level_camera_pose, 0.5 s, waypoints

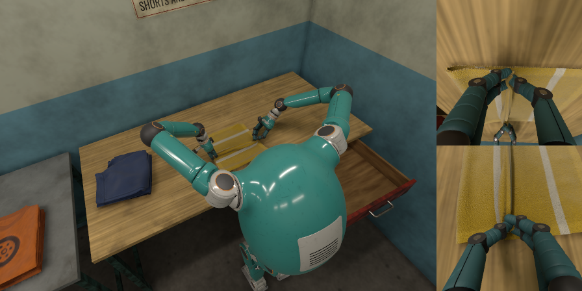R 137 1035 995, -58 77 -28, -44 0 90, 0, tips 0 -2 145, 12 0 145, -12 9 148. L -109 1033 876, 24 97 11, -44 0 90, 0, tips 0 6 146, 12 -4 148, -12 -5 147. Base. Camera 1871, -6 73 68, 100 8 0
R534759499442577472456500590000t500500500i500500500m500500500 L473758469524597511456500590000t500500500i500500500m500500500 B500500500

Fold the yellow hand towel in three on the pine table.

R534761500442577472457500590000t500502496i500504499m500495496 L472760470524597511456500590000t500495495i500502496m500502496
